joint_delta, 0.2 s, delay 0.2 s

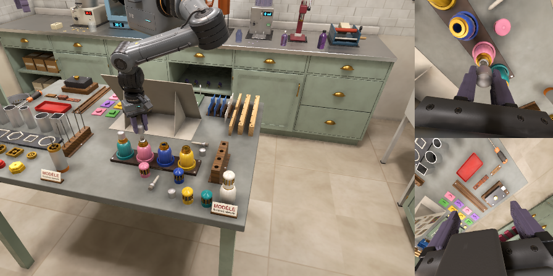R joints -12 137 12 102 -73 43 119, 425 -459 493, 0 0 -100, 0 -100 0, 94. L joints 89 67 -111 124 -71 -12 42, 350 327 164, 0 0 -100, 98 -22 0, 28. Torso joints 754. Base. Camera 768 1131 751, -56 -58 -59, -72 69 0

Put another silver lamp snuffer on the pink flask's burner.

L456487488463547477468497 B500500500
